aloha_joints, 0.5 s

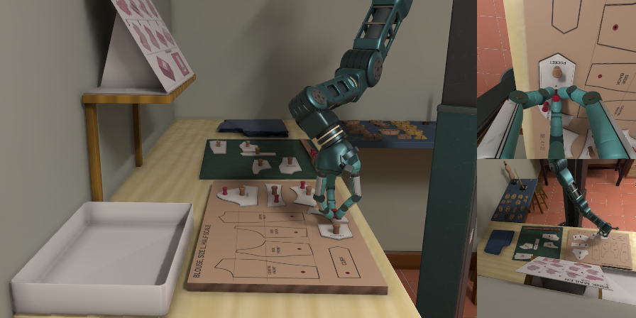R joints -84 37 47 39 -92 78, 60 481 56, 0 0 -100, 100 9 0, 6, tips 0 -12 151, 9 5 151, -9 5 151. Torso joints 766. Base. Camera -304 1450 455, 52 -81 -27, -84 -54 0
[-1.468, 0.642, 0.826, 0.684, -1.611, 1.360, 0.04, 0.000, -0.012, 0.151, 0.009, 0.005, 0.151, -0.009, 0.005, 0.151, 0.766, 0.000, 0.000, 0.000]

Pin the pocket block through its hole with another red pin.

[-1.470, 0.668, 0.710, 0.684, -1.539, 1.303, 0.00, 0.000, -0.004, 0.147, 0.002, -0.002, 0.147, -0.001, -0.003, 0.146, 0.766, 0.000, 0.000, 0.000]
